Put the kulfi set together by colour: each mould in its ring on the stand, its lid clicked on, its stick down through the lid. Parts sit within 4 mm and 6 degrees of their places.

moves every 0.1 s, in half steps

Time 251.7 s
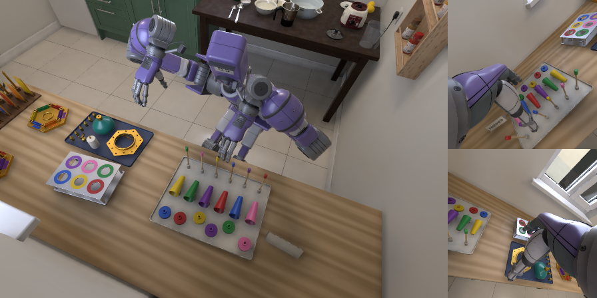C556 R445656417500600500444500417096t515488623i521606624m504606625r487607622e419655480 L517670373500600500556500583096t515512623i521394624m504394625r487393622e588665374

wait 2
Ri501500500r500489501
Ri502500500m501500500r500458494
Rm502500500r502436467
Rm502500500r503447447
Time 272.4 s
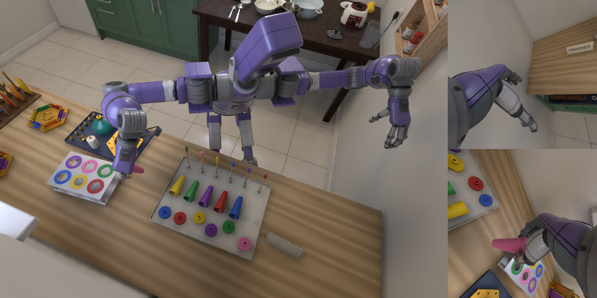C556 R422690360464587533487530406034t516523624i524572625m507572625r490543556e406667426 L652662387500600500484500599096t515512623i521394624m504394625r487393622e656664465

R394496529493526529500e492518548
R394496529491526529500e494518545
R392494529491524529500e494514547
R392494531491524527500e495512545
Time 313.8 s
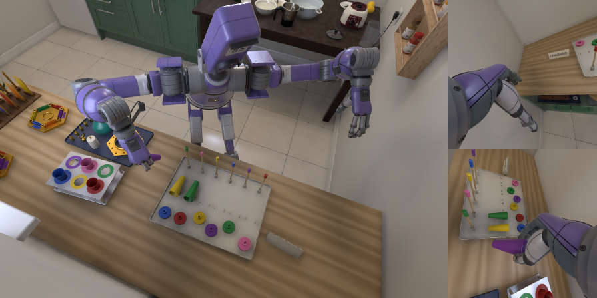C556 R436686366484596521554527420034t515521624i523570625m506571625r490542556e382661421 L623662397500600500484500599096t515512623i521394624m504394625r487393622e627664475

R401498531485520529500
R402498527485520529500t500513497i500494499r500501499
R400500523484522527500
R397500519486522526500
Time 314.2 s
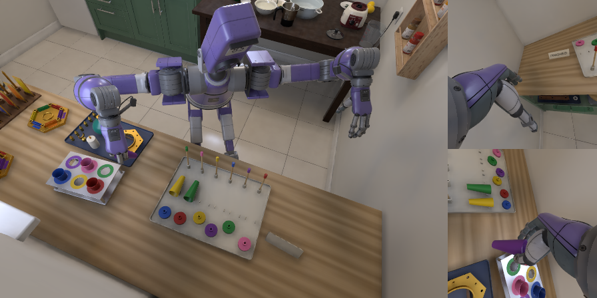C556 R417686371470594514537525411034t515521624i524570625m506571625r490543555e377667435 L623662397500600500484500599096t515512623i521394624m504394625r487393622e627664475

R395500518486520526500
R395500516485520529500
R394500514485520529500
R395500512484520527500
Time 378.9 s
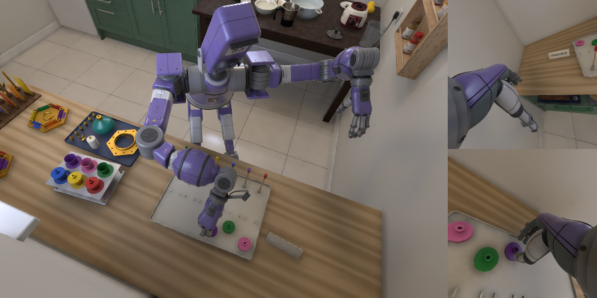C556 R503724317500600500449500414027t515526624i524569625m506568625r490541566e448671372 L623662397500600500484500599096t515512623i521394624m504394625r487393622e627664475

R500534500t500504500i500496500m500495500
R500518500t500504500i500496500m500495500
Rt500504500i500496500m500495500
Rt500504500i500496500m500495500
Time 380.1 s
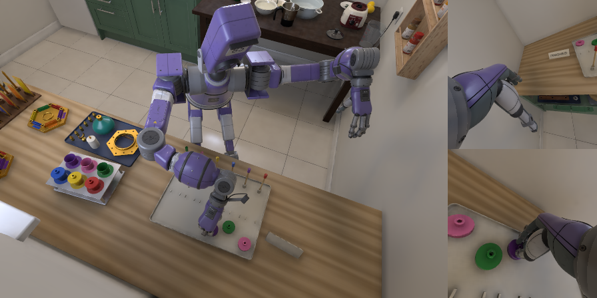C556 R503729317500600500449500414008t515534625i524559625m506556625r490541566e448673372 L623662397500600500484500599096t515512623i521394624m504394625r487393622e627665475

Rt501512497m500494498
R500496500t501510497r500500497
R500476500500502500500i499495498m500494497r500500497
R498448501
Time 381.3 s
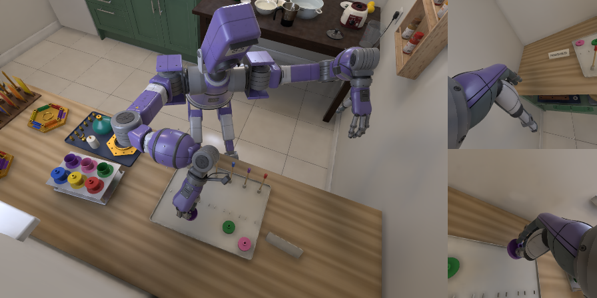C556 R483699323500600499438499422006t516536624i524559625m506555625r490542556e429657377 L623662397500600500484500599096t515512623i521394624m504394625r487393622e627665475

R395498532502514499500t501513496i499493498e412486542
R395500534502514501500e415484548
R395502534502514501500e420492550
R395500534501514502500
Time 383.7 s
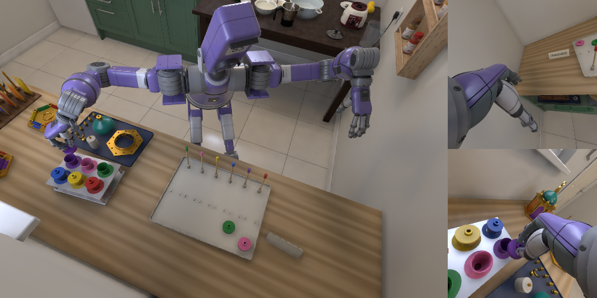C556 R359698385500600500403500475006t516536624i524558625m506555625r489543556e377675463 L623662397500600500484500599096t515512623i521394624m504394625r487393622e627664475

R477500514
R493500504
hold
hold
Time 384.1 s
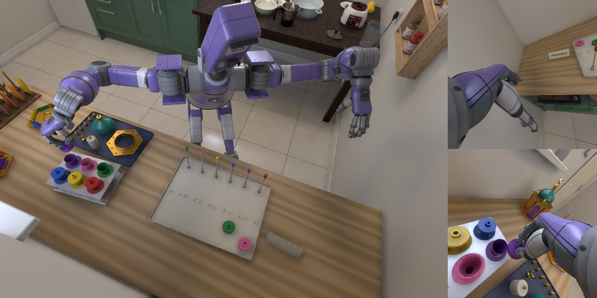C556 R355698388500600500403500477006t516536624i524558625m506555625r489543556e377675465 L623662397500600500484500599096t515512623i521394624m504394625r487393622e627664475

hold
hold
R502500499
hold
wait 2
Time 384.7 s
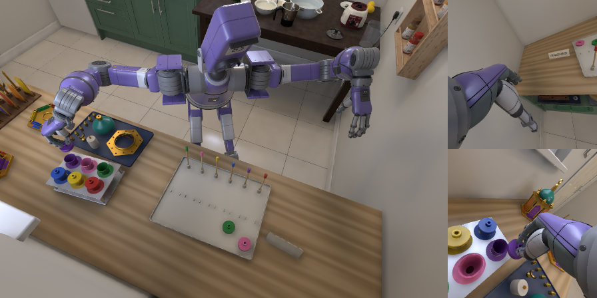C556 R355698388500600500403500477006t516536624i524558625m506555625r489543556e377675465 L623662397500600500484500599096t515512623i521394624m504394625r487393622e627664475

R505504480e499504482
R510508462
R511512458
R509514464
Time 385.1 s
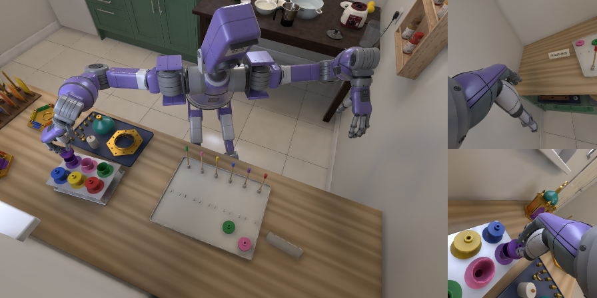C556 R357700380500600500403500477006t516536624i524558625m506555625r489543556e376674459 L623662397500600500484500599096t515512623i521394624m504394625r487393622e627665475

R505516482
R502518493
R500520500
R500522500
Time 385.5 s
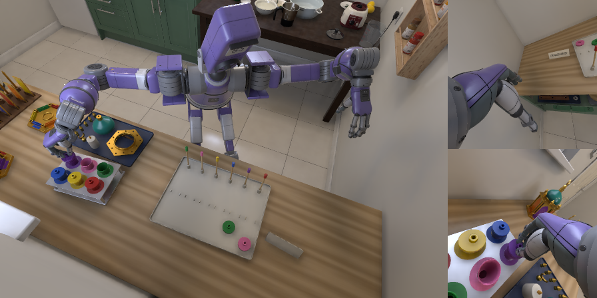C556 R357704379500600500403500477006t516536624i524558625m506555625r489543556e376674458 L623662397500600500484500599096t515512623i521394624m504394625r487393622e627665475

R500520500
R500516500
R500510500
hold
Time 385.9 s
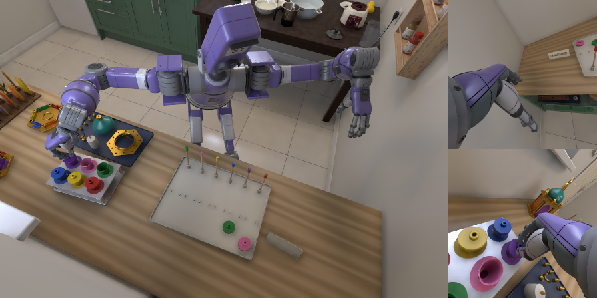C556 R357706379500600500403500477006t516535624i524558625m506555625r489543556e376674459 L623662397500600500484500599096t515512623i521394624m504394625r487393622e627665475

hold
R500506500
R500510500
R500514500
R500518500500500500500
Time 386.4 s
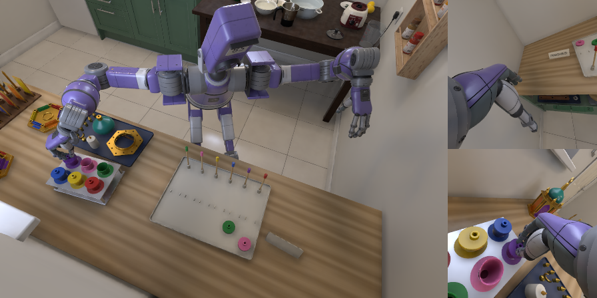C556 R358707379500600499403500477006t516535624i524558625m506555625r489543556e376674459 L623662397500600500484500599096t515512623i521394624m504394625r487393622e627665475

R498520501
R498524501
R500526500
R500530500
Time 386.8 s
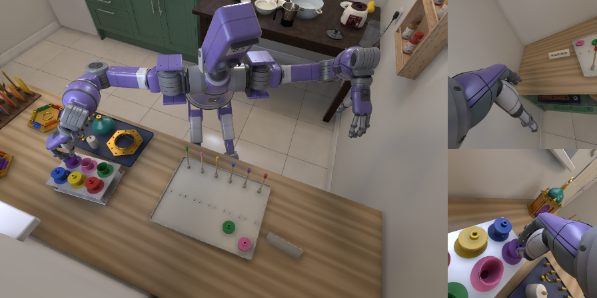C556 R358707379499600498403499477006t516536624i524558625m506555625r489543556e376674459 L623662398500600500484500599096t515512623i521394624m504394625r487393622e627665475

hold
hold
R498522501t500507498i499497499m500496499
R498512501t500501500i500501500m500500501
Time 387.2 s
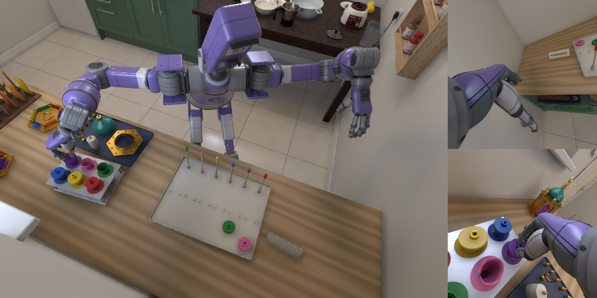C556 R358707379500600499403499477006t516535624i524558625m506555625r489543556e376674460 L623662398500600500484500599096t515512623i521394624m504394625r487393622e627665475

R498504501t500499500m500501500
R500498500t500498500i500502500m500502500e498504494
R500498500t500498500i500502500m500503500e499504496
R499494498t500497500i500503500m500503500e499502496
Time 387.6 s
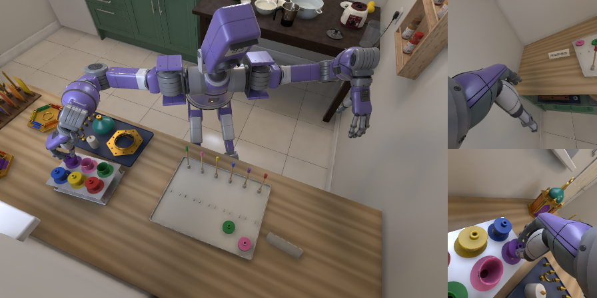C556 R358707379500600500403500477011t516533624i524560625m506557625r489543556e376674459 L623662397500600500484500599096t515512623i521394624m504394625r487393622e627665475

R502472499500492500500t500492500i500509500m500512500r500499504e499500498
R511452495500484500500t500487500i500513500m500516500r500499505e499500496
R541456483500476500500t500490500i500510500m500513500r501499505e498496486
R574474468500474500500r501499505e497494472
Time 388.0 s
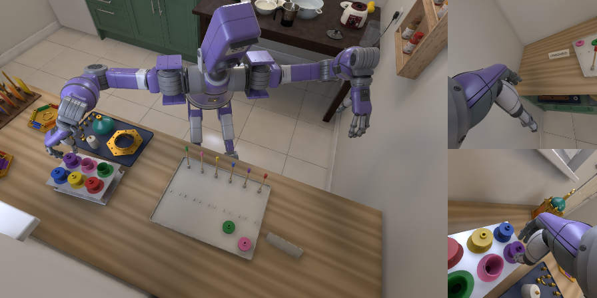C556 R361699377500600500406500467035t516522624i524572625m506572625r489542560e376674458 L623662397500600500484500599096t515512623i521394624m504394625r487393622e627664475

R594490458500474500500r500499505e498492461
R602500456500474500500r500499504
R604504455500476500500r500499503
R604504455502476499500
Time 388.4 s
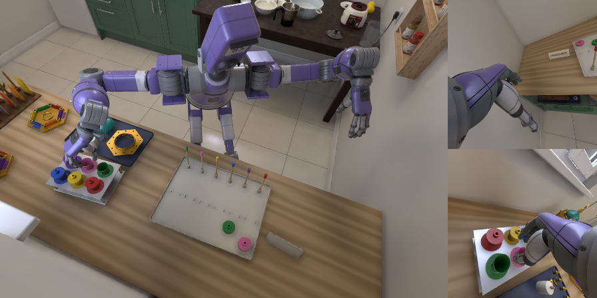C556 R386698367499600500415499448038t515521624i524573625m506573625r490540566e376671448 L623662397500600500484500599096t515512623i521394624m504394625r487393622e627664475

R602504456502476499500
R604504455499476498500
R604504455499476498500
R604502455499476498500
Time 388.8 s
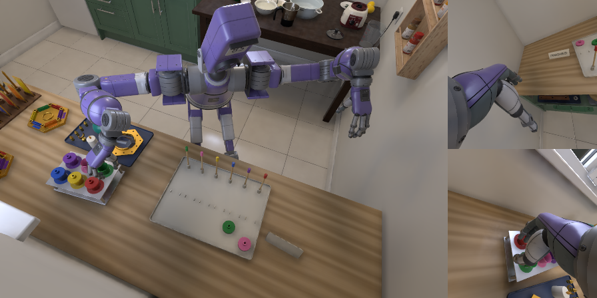C556 R405699359500600500424500435038t515521624i524573625m506573625r490540566e378668432 L623662397500600500484500599096t515512623i521394624m504394625r487393622e627664475

R604504455500474500500
R606504455500474500500e530480419 Le498500501
R604504455499476498500
R602502456499476498500
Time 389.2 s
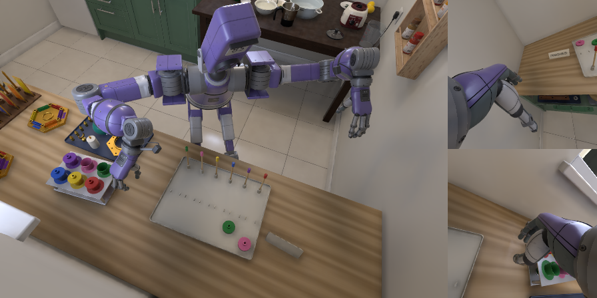C556 R431700348500600500439500421038t515521624i524573625m506573625r490540566e385664415 L623662397500600500484500599096t515512623i521394624m504394625r487393622e627664475

R604504455500476500500
R606504455500474500500
R606504455499474498500e557484429
R602502456498476499500
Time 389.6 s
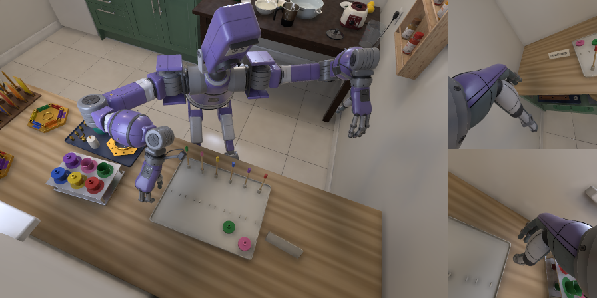C556 R453700339500600501455500411038t515521624i524573625m506573625r490540566e396661398 L623662397500600500484500599096t515512623i521394624m504394625r487393622e627664475

R602502456498476501500
R606504455500476500500
R602504456499476498500e569492450
R602502456498476499500
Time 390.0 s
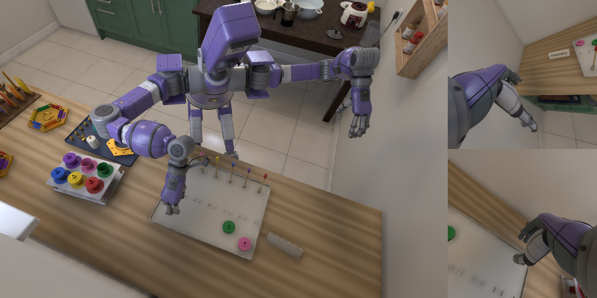C556 R473701330500600501469500405038t515521624i524573625m506573625r490540566e412659385 L623662397500600500484500599096t515512623i521394624m504394625r487393622e627664475

R604502455498474499500
R606506455500474500500
R603504453500476500500
R602504456498476499500e587498470
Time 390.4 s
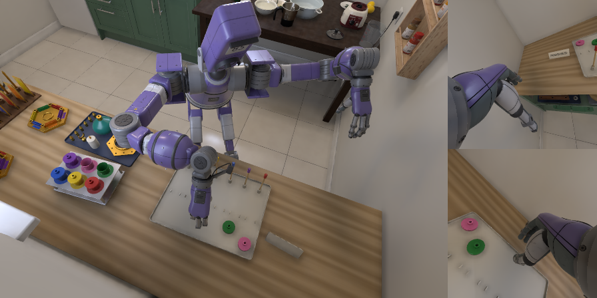C556 R498702320499600501490501401038t515521624i524573625m506573625r490540566e430660377 L623662397500600500484500599096t515512623i521394624m504394625r487393622e627664476

R604502455498476499500e589498478 Le501504496
R602502454499476498500e591502484
R603502453498474499500
R600512456498474501500
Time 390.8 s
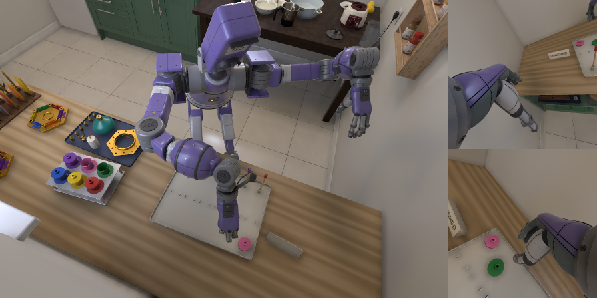C556 R521703310499600501509501400038t515521624i524573625m506573625r490540566e450660373 L623662397500600500484500599096t515512623i521394624m504394625r487393622e627664475

R592528459498474501500
R572546466498476499500
R542554478498482499500
R516548490499488498500
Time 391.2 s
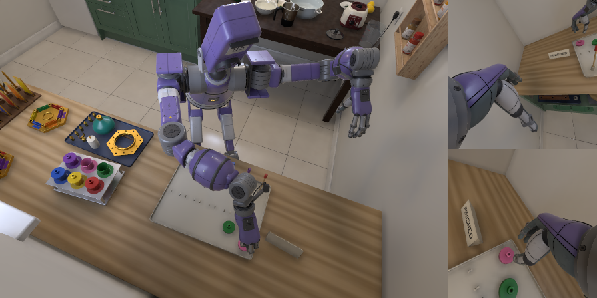C556 R534712305499600500524500403038t515521624i524573625m506573625r490540566e467666373 L623662397500600500484500599096t515512623i521394624m504394625r487393622e627664475

R501528496
hold
hold
hold
hold
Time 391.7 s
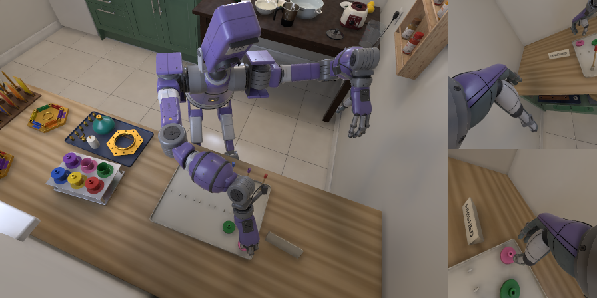C556 R534714304500600500525500403038t515521624i524573625m506573625r490540566e467668373 L623662397500600500484500599096t515512623i521394624m504394625r487393622e627664475

R499520502t500503500i499497500m500497500
R499540504t500505500i499495500m500495500
R499554502i500495500e494522500
R499556502t499505500i500495500m500495500e496522499
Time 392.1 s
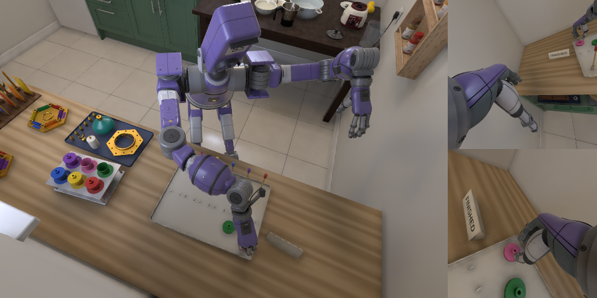C556 R534723305500600500525500403029t516525624i524568625m506569625r490540566e466671373 L623662397500600500484500599096t515512623i521394624m504394625r487393622e627664475

R501550502t499504500i500495500m500495500
R500534500t500504500i500495500m500495500
R500518500t500504500i500495500m500495500
Rt500504500i500495500m500495500
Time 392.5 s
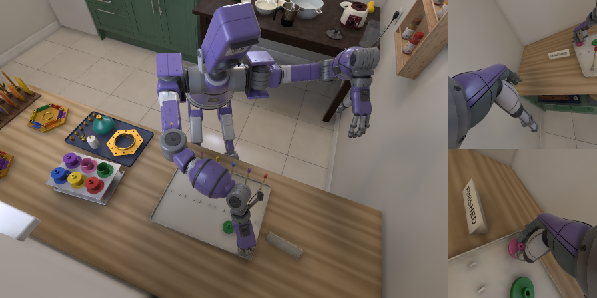C556 R534729305500600500525500403019t515529624i524563625m506564625r490540566e467675373 L623662397500600500484500599096t515512623i521394624m504394625r487393622e627664475

R500502500t500504500i500495500m500495500
Rt500505500i500495500m500495500
Rt500505500i500495500m500495500
Rt500505500i500494500m500495500
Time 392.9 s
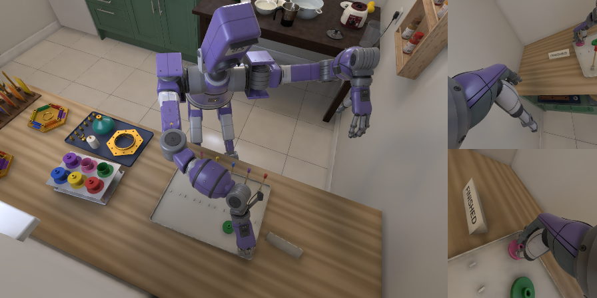C556 R534729305500600500525500403009t515533625i524557626m506558626r490540566e467675373 L623662397500600500484500599096t515512623i521394624m504394625r487393622e627664475

R500500500t500503499i500498499m500499499
Rt501508497i499497498m500497498r500500498
Rt501514495i498495498m500495497r500500497
Rt501515495i498494498m500493497
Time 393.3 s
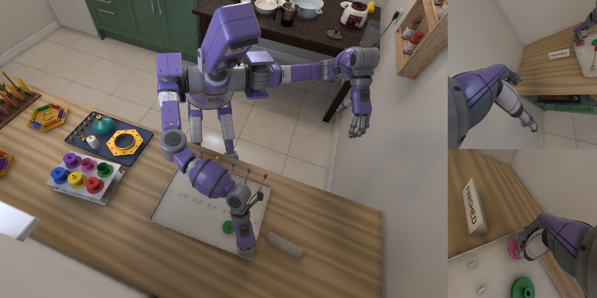C556 R534730305500600500525500403007t515535624i524557626m506558625r490540564e467675373 L623662397500600500484500599096t515512623i521394624m504394625r487393622e627664475

Ri499492498r500500497
Ri499492497r500500497
R500496500m499493497
R500474500i498493497r500500497
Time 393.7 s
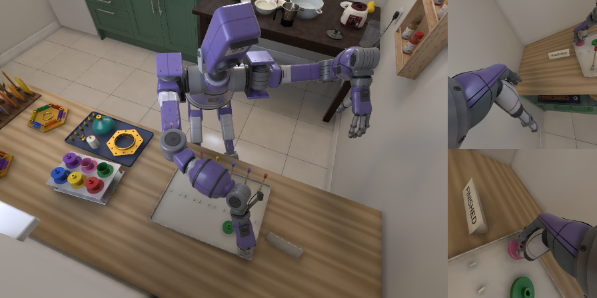C556 R534729305500600500525500403006t515535624i524556625m506557625r490540561e467675373 L623662397500600500484500599096t515512623i521394624m504394625r487393622e627664475

R500446500498504501500
R495420503498508501500r500501497
R488404508500510500500e484446500
R467402517502512499500e466444497
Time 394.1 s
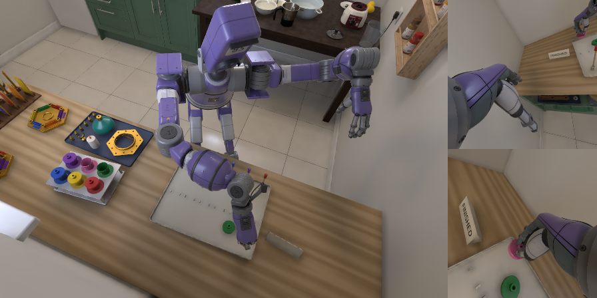C556 R533714306500600499521499402006t515535624i524556625m506557625r490541558e465667373 L623662397500600500484500599096t515512623i521394624m504394625r487393622e627664475

R448414529500516500500t502514496r500501498e440446500
R427438543500520500500e418458501
R412460551502522499500e408476504
R403482555502522501500t502514495r500502499e401488510
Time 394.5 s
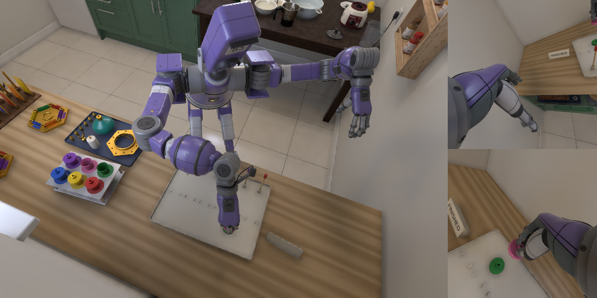C556 R518699314500600499507499400006t515535624i524556625m506557625r490542556e448658373 L623662397500600500484500599096t515512623i521394624m504394625r487393622e627664475

R403496555502520501500
R403498555502520499500
R403500555502520499500
R402502553502520501500e417500531
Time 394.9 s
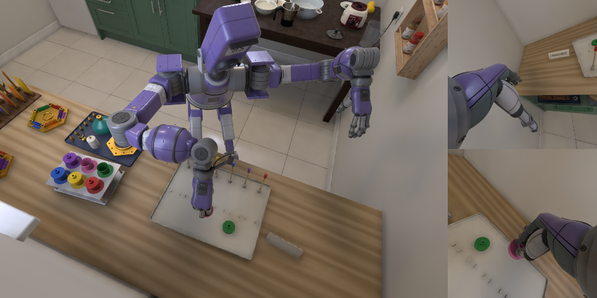C556 R495698327501600499490499400006t515536624i524556625m506557625r490544555e428658377 L623662397500600500484500599096t515512623i521394624m504394625r487393622e627664475

R401502554502522501500e421498536
R398502552502522501500e418500543
R398502552501522502500e418500549
R398502550502522501500
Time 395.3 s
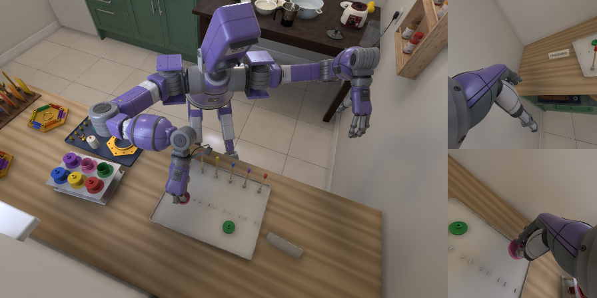C556 R473698338500600499474499403006t515536624i524556625m506557625r490544555e410658386 L623662397500600500484500599096t515512623i521394624m504394625r487393622e627664475

R397502548502522501500
R396502545502522499500
R394502543502522499500
R393500541502522501500
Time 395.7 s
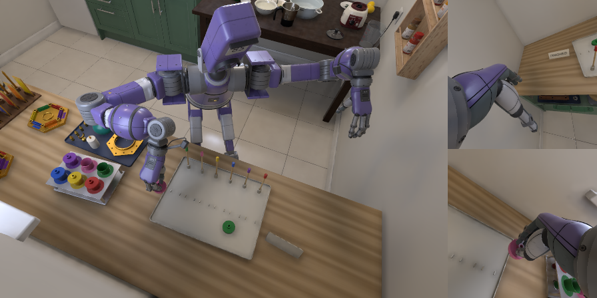C556 R451698348501600499459500409006t515536624i524556625m506557625r490544555e394661400 L623662397500600500484500599096t515512623i521394624m504394625r487393622e627664475

R396500538501522502500
R396500536501522502500
R395500534500522500500
R393500533502522499500
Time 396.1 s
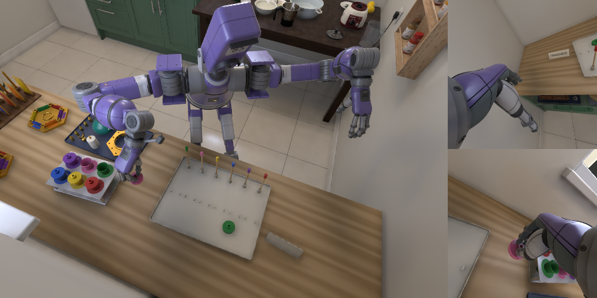C556 R428699355500600499445500417006t515536624i524556625m506557625r490544555e383665418 L623662397500600500484500599096t515512623i521394624m504394625r487393622e627664475

R395500532501522502500
R394498531501524502500
R394498529500524500500
R393500527500522500500e486518570
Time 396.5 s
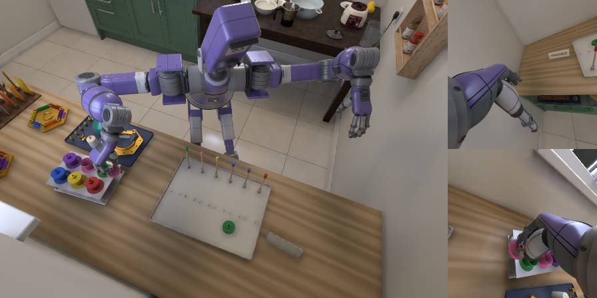C556 R405698362500600499431500428006t515536624i524556625m506557625r490544555e377668436 L623662397500600500484500599096t515512623i521394624m504394625r487393622e627664475

R393500527501522502500e490520563
R393498525501522502500e494516555
R391498525500524500500e495512551
R397500526500522500500e499512544
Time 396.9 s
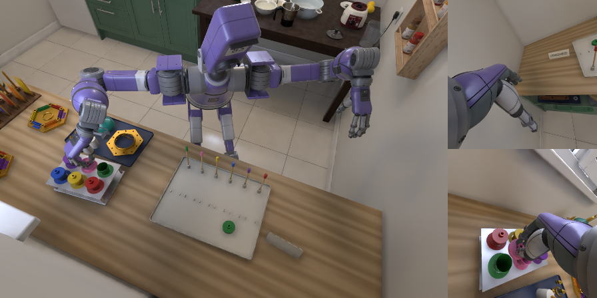C556 R384698367500600500421500439006t515536624i524556625m506557625r490544555e376671449 L623662397500600500484500599096t515512623i521394624m504394625r487393622e627664475

R407500523501520502500e499508533
R424500518501516502500e501506527
R446500515500512500500e502504516
R471500508e500504508
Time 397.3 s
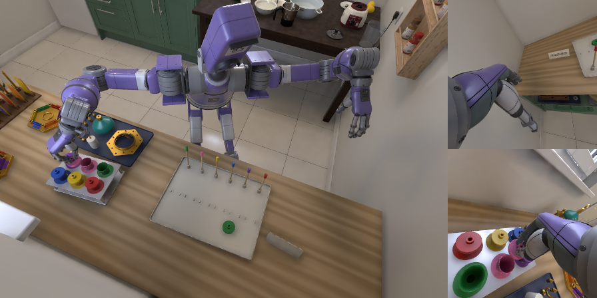C556 R368698371500600500414500448006t515536624i524556625m506557625r490544555e376673455 L623662397500600500484500599096t515512623i521394624m504394625r487393622e627664475

hold
hold
hold
R519504507501502502500
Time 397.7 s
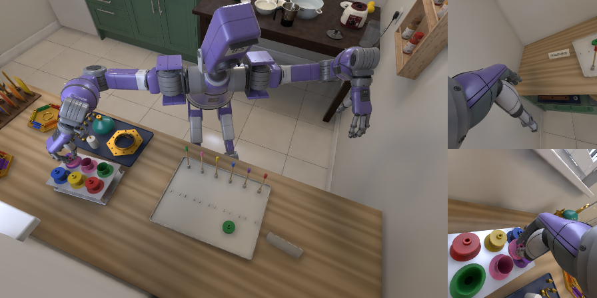C556 R367698371500600500414500449006t515536624i524556625m506557625r490544555e376673455 L623662397500600500484500599096t515512623i521394624m504394625r487393622e627665475

R537508515
R542510516
R535512513
R519516509t501513496
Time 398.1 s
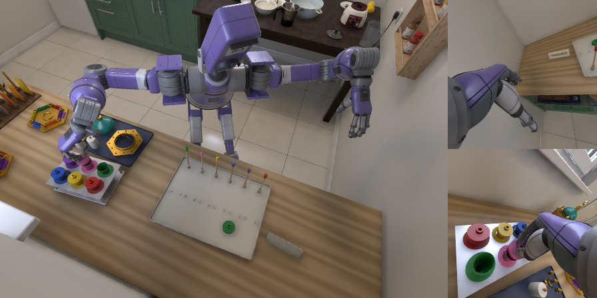C556 R374700374499600500414499450006t515536624i524556625m506557625r490544555e376673457 L623662397500600500484500599096t515512623i521394624m504394625r487393622e627665475

R505520503
R500520500
R500520500
R500520500
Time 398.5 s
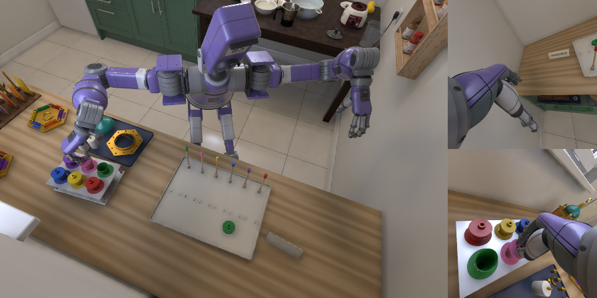C556 R375705374499600500414500450006t515535624i524556625m506557625r490544555e376673458 L623662397500600500484500599096t515512623i521394624m504394625r487393622e627665475

R500518500
R500510500
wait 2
R500506500
R500510500e498506501
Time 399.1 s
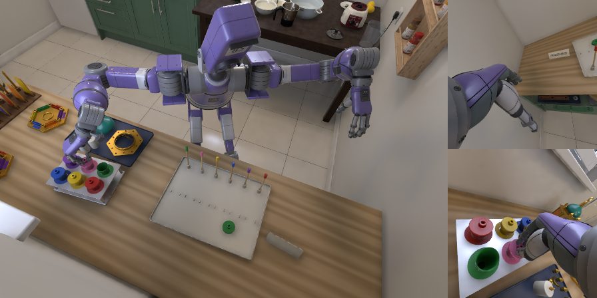C556 R375706374499600500414499450006t515535624i524556625m506557625r490544555e376673459 L623662397500600500484500599096t515512623i521394624m504394625r487393622e627665475

R498514501e499506502
R498518501e499504504
R500522500e499502504
R500524500
